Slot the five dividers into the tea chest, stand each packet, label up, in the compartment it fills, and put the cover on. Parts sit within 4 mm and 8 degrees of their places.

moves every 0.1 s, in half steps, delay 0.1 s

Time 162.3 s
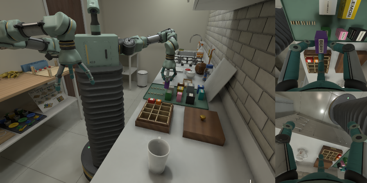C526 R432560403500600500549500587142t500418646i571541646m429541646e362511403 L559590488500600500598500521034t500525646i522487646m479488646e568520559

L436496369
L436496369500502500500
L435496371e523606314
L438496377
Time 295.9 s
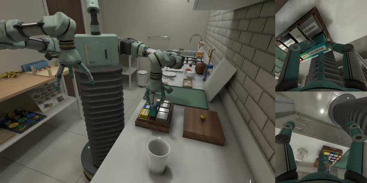C526 R432560403500600500549500587142t500418646i571541646m429541646e362510403 L527594412499600500468500405033t500523646i521487646m478487646e564549470

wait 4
L496498502501498497500
L496502502
L496506502
L496510502t500496499
L497512504
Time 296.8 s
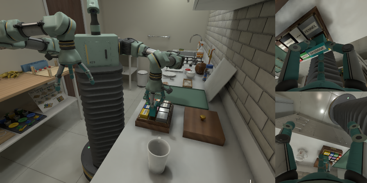C526 R432560403500600500549500587142t500418646i571541646m429541646e362510403 L527595412500600500469500405033t500523646i521487646m478487646e564549470

L497512504
L499512503
L499512503
L499514503
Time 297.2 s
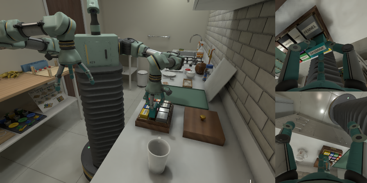C526 R432560403500600500549500587142t500418646i571541646m429541646e362510403 L527598412501600500468500405033t500523646i521487646m478487646e564551470

L498514501
L498514501
L498512501
L497512504
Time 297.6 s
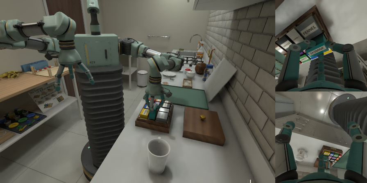C526 R432560403500600500549500587142t500418646i571541646m429541646e362510403 L527600412501600500469500405033t500523646i521487646m478487646e564552470

L497512504
L497514504
L499514503i484504493
L498514501
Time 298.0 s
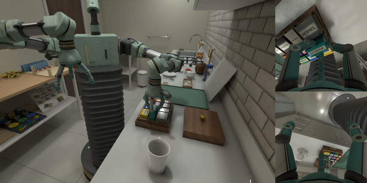C526 R432560403500600500549500587142t500418646i571541646m429541646e362510403 L527602412501600500469500405033t500523646i521487646m478487646e564554471

L498512501
L498512501i485504494
L497512504m515503494
L499514503
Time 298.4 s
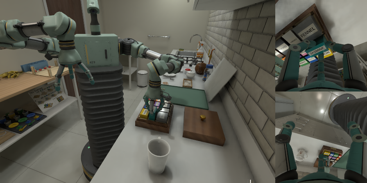C526 R432560403500600500549500587142t500418646i571541646m429541646e362510403 L527605412501600500469500405033t500523646i521487646m478487646e563555471

L497514504
L498510501m516504494
L498506501
hold
